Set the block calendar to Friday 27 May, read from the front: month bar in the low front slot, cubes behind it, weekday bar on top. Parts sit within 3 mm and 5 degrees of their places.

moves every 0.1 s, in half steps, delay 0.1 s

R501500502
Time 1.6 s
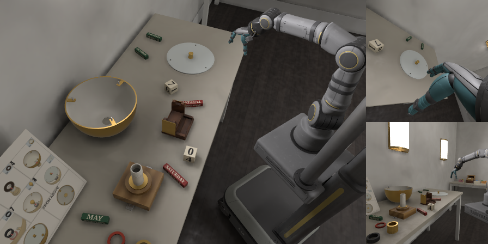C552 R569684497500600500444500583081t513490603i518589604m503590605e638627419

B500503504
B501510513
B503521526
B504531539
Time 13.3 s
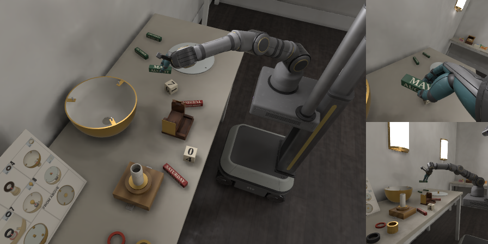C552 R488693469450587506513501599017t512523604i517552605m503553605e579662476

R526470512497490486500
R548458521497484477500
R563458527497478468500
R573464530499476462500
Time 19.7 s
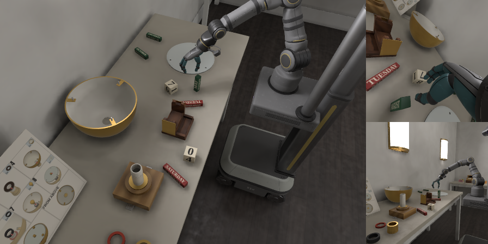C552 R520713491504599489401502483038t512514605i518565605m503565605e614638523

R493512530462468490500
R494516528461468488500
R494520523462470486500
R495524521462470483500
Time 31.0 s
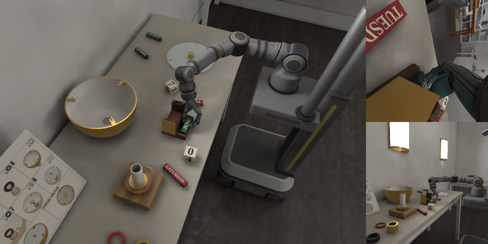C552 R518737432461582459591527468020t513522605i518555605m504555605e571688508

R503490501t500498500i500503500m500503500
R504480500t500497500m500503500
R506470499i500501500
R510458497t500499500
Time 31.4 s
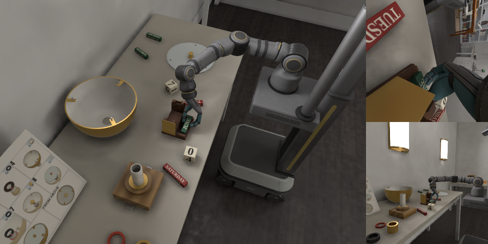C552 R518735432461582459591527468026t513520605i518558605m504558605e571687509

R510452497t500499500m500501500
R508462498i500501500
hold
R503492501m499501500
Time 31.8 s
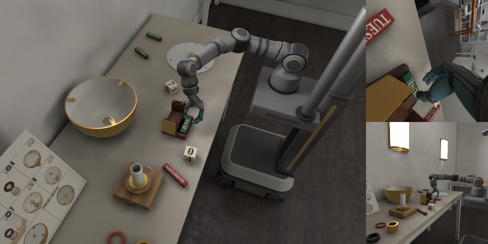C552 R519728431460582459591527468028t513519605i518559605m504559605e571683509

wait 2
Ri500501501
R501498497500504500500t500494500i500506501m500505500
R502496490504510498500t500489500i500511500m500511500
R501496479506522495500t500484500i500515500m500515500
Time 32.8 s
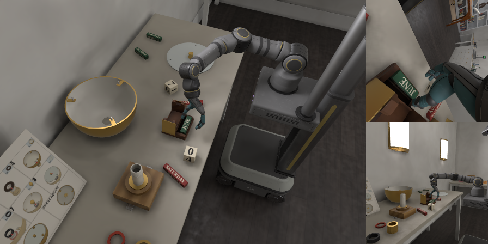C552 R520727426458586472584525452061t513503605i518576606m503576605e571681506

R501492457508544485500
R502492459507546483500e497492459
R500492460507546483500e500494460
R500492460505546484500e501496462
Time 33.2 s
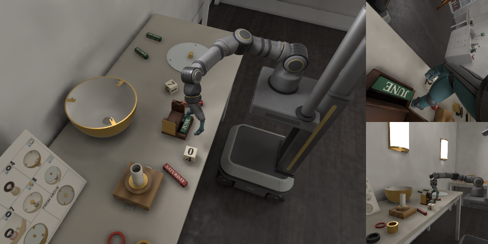C552 R520726419461591487571521433062t513502605i518576606m503577605e571678499

R500492460504544485500
R499494462501544484500
R499494462500546482500
R499496462500546482500
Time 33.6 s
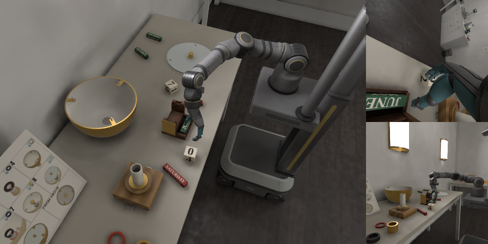C552 R520725413468595498553517417062t513502605i518576606m503577605e571677492

R499496462498546483500
R499496462496546484500
R498496465496544484500
R498496465494544483500
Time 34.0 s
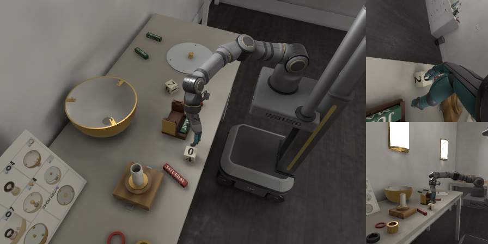C552 R520725406480598505528511405062t513502605i518576606m503577605e572677486

R498498465494544483500
R498500465492546484500
R498502465493546486500
R499504467491546487500
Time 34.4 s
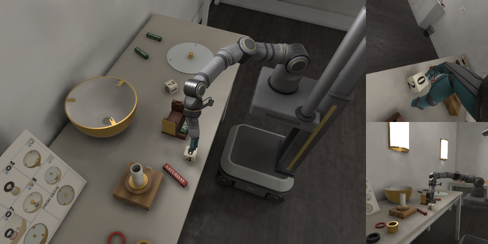C552 R520725400490599506506507400062t513502605i518576606m503577605e572676483

R500508469489546487500
R500512473489540487500
R499514480491532491500
R499514489493522495500
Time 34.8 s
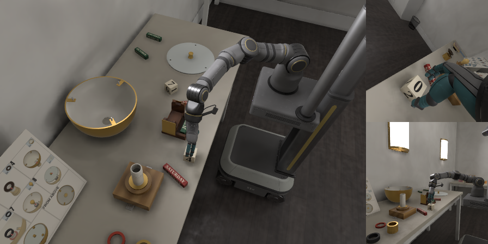C552 R520727395499600502479501402062t513502605i518576606m503577605e573675481

hold
R500504500497506499500
R501500502
hold
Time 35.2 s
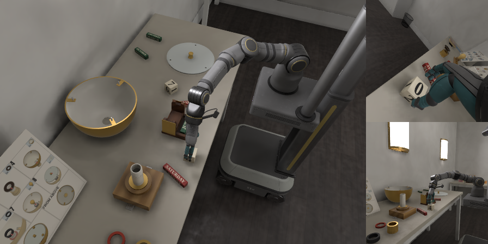C552 R520729394500600500474500403062t513502605i518576606m503577605e573675481

hold
R501514502t500502500i500499500m500497500e495514503
R501530502t500504500i500497500m500495500
R502538504t500504500
R501534502t500504500i500497500m500495500
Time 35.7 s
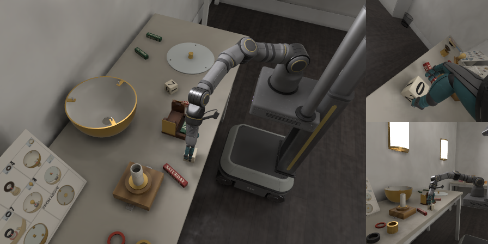C552 R520731394500600500474500403059t513503605i518575606m503574605e572677482

R501524502t500504500i500497500m500495500
Rt500504500i500497500m500495500
Rt500504500i500497500m500495500
Rt500504500i500496500m500495500
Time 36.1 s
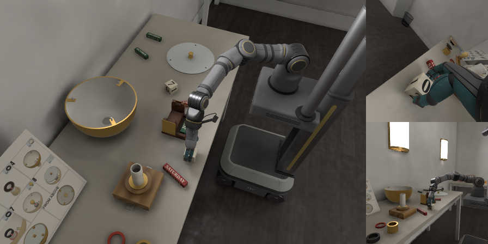C552 R520735394500600500474500403050t513508605i518572606m503568605e572679482

Rt500504500i500496500m500495500
Rt499499500i500496500m500500499
Ri500495500
Ri500495500m500501500
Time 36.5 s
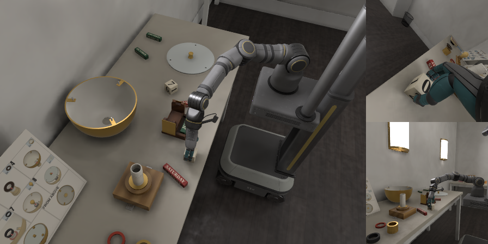C552 R520736394500600500474500403044t513509605i518567606m503565606e572679482

Ri500494500
R501494502t501506500i500497499m500499500
R499478503500504500500t501512499i500495499m500497499
R498458505500512500500t501517498i500493498m500495499
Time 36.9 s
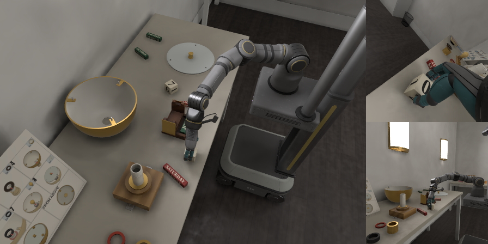C552 R520736394500600500474500403045t512508605i518563606m503566605e572679482

R496436511500524500500t501514498
R493422517500536500500t501515498i499489498m500494499
R489422523500544500500t501514498
R486428530500548500500
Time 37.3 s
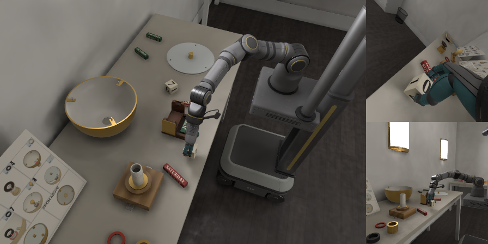C552 R519727395500600500463500407041t513511604i518565605m503565605e573672483

R483436533500548500500
R482442536500548500500
R480450537500548500500
R479454539500548500500
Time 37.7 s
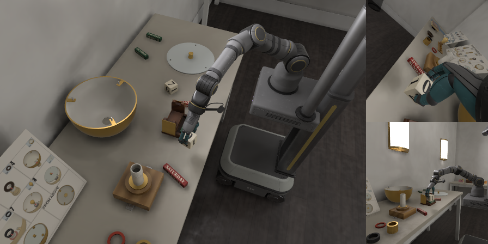C552 R517716400500600500439500421041t513510604i517564605m503565605e578661485

R479458539500548500500e524464499
R479462542500548500500
R477466543500550500500
R477470543500550500500
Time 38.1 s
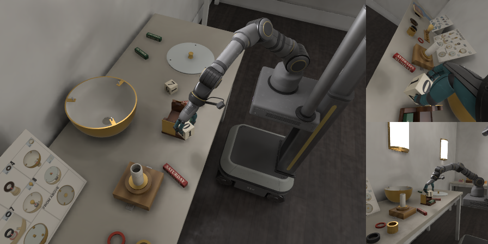C552 R513709406500600500420500440041t513510604i517564605m503565605e582654485

R477472543501548502500
R477476543501548502500
R477480543500548500500
R477482543500548500500
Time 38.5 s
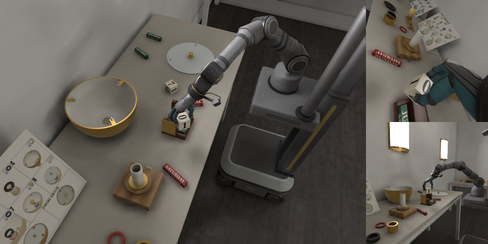C552 R509705413500600500406500465041t513510604i517564605m503565605e586650483

R478486545500548500500
R478488545500548500500
R476494546500548500500
R475500544500548500500
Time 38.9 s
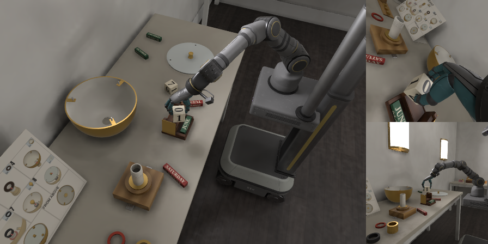C552 R506703420500600500400500492041t513510604i517564605m503565605e587649481

R477512543501548502500
R478520540501546502500
R485530532500540500500
R489532523500530500500
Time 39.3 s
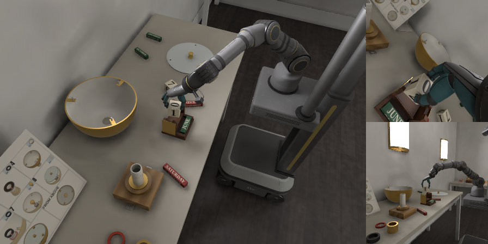C552 R501705428500600500403500523041t513510604i517564605m503564605e586652477

R495524512500518500500
hold
hold
hold
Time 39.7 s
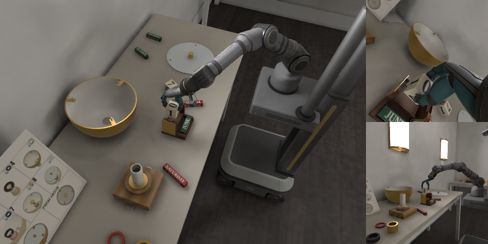C552 R500709430500600500406500533041t513510604i517564605m503564605e585654475

hold
R499520503505500497500
R499542503509498496500
R499560503509498496500
R500564500e484526495
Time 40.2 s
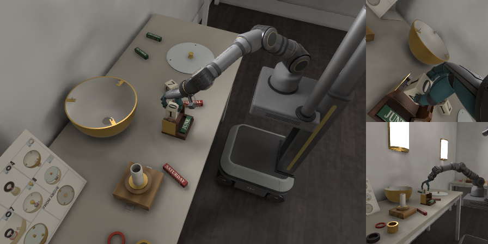C552 R500712430501600502406500533041t513510604i517564605m503564605e584656474

R499560498
R499550498
R499538498
R499526498
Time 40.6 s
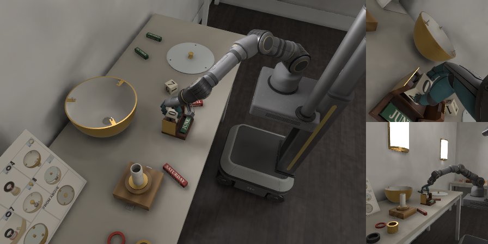C552 R500722429502600505405501533041t513510604i517564605m503564605e582660474

R500518500
R500510500
hold
hold
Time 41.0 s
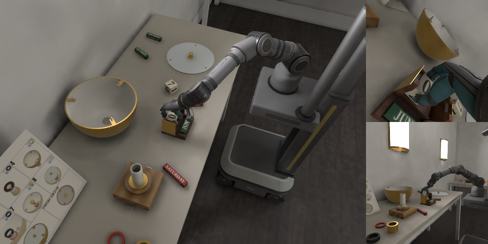C552 R500726429502600505405501532041t513510604i517564605m503564605e581661473

hold
R501502502t500508500i500495500m500498500
Rt500501500i500500501m500499500
Rt500499500i500501500m500501500
R501500502t500498500i500501500m500502500
R501490502t500498500i500502499m500502500
R501476502t500497500i500503500m500503500
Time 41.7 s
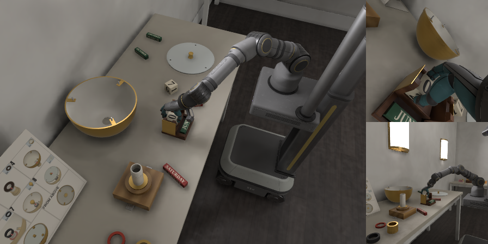C552 R500726429502600505405501532045t513508605i517566606m503566605e581661473

R499458503t500493500i500510500m500509500
R499446507498502501500t500494500m500509500
R499438534491510504500i500507500
R500438567483516506500t500499500m501503500
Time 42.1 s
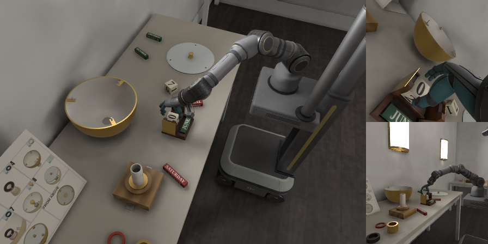C552 R500720429502600504406500533060t513502605i517575606m503575605e582659473

R501452600476524510500
R501470618472528512500
R503490626471530514500
R502502629472528516500e545448567
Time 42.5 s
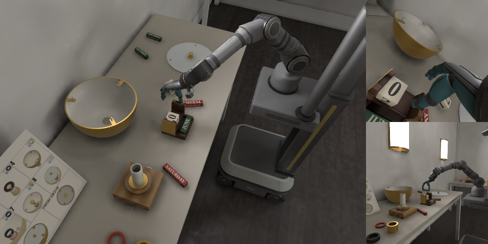C552 R499712447494599489412500547062t512502605i517577606m504576605e589646486

R504512628472528516500e543456559
R504520628475528517500e540464549
R503528626475530517500
R503536626476530519500
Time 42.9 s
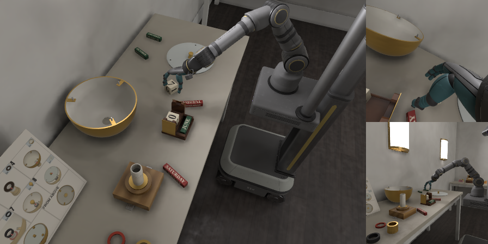C552 R499714465483596477419500559062t513502605i517577606m504576605e595641493

R502546620477528521500
R502554611477526521500
R504556583481522516500
R505552554487516511500
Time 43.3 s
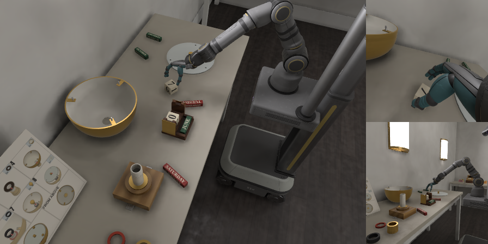C552 R499723486466589468431500572062t513502605i517577606m504576605e598638497

R503536528
R502518513497504504500
hold
hold
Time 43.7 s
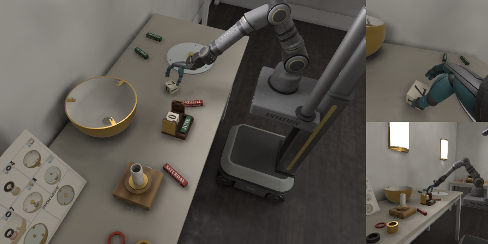C552 R499727489463587467434500575062t513502605i517577606m504576605e597639496

hold
hold
R500520500t500504500i500497500m500495500
R500540500
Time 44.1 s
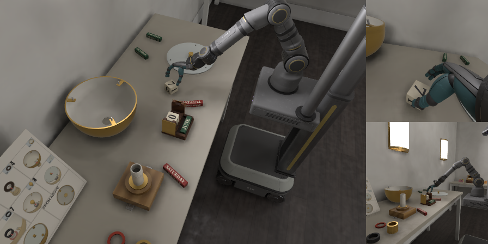C552 R499728489462587467434500575062t513502605i517576606m504576605e597639496

R500550500t500504500i500497500m500495500
R500544500t500504500i500497500m500495500
R500530500t500504500i500496500m500495500
R501518502t500504500m500495500
